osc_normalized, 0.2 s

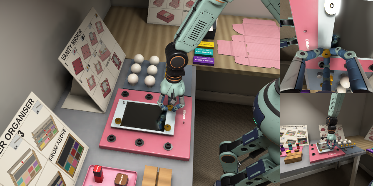R 410 54 54, 0 -1 -100, 91 -42 1, 19, tips 0 -17 146, 15 10 146, -14 9 146. Base. Camera 407 822 841, 12 -72 -68, -99 -17 1

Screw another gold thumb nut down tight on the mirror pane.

[-0.002, -0.002, 0.000, 0.006, -0.008, -0.672, 0.95, 0.000, 0.000, 0.000, 0.000, 0.000, 0.000, 0.000, 0.000, 0.000, 0.000, 0.000, 0.000]
